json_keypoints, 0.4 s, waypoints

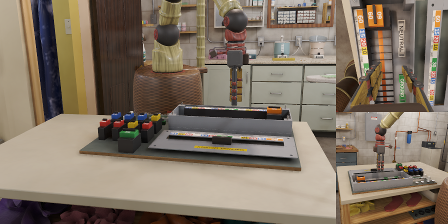R 622 175 128, 0 1 -100, 92 -39 -1, 52. Camera 1852 -234 410, -96 12 -25, 13 99 -3
{"arm": {"points": [622.3, 173.7, 247.8, 589.0, 189.1, 128.0, 655.2, 161.1, 127.6]}}

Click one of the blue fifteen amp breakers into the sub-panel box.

{"arm": {"points": [602.6, 25.3, 247.4, 569.0, 39.6, 127.5, 635.2, 11.6, 127.2]}}
